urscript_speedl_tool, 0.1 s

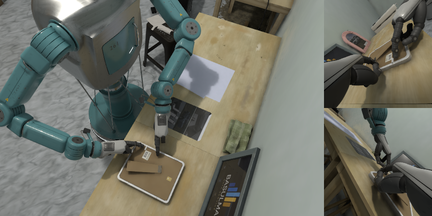R -144 940 308, 40 92 3, 91 -40 7, 0, tips 33 78 94, 29 110 121, 6 40 64. L -11 930 353, 1 97 -22, -5 22 97, 0, tips 32 -78 94, 29 -110 122, 6 -40 64. Camera 942, 0 88 48, 100 1 0

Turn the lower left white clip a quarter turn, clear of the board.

speedl(in_tool([0.000, 0.000, 0.000, 0.00, 0.00, 0.00]), a=5) # right
rq_move(255) # right
set_thumb([0.000, 0.000, 0.000]) # right
set_index([0.000, 0.000, 0.000]) # right
set_middle([0.000, 0.000, 0.000]) # right
speedl(in_tool([0.001, 0.006, 0.033, 0.00, 0.00, 0.00]), a=5) # left
rq_move(255) # left
set_thumb([0.000, 0.000, 0.000]) # left
set_index([0.000, 0.000, 0.000]) # left
set_middle([0.000, 0.000, 0.000]) # left
